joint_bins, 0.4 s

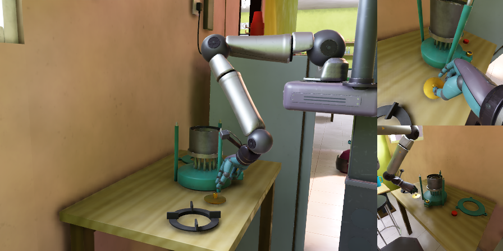R joints -18 91 25 117 50 -82 46, 349 142 68, 41 24 -88, 50 -86 0, 19, tips 15 23 124, 15 71 126, 6 44 75, -10 40 66, -21 40 59. Torso joints 889. Base. Camera -120 1161 470, 50 -85 -18, -86 -51 2

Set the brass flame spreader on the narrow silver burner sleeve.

126 130 121 127 117 131 125 51 128 128 128 128 128 128 128 128 128 128 128 128 128 128 128 128 128 128 128
